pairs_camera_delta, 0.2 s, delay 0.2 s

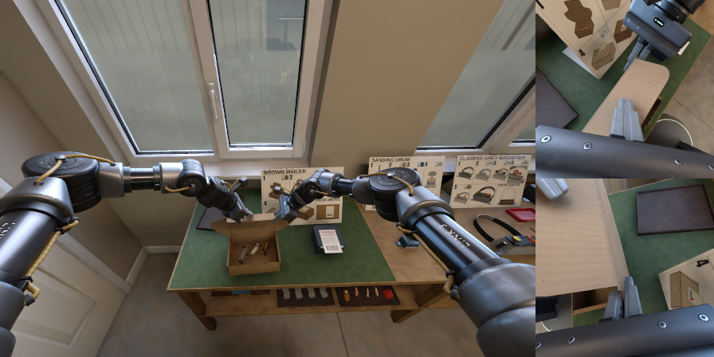R 21 175 803, -61 62 49, -5 -66 75, 3. L -69 137 714, 47 47 75, 48 57 -66, 0. Base. Camera 833, 0 -76 -65

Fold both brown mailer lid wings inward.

R: position x=+1 y=-2 z=+3 rotation rx=-0.5 ry=+0.8 rz=+0.7 grip=-3 | L: position x=+1 y=+51 z=+29 rotation rx=+0.9 ry=-6.8 rz=-8.4 | base forward=+0 left=+0 turn_left=+0.0
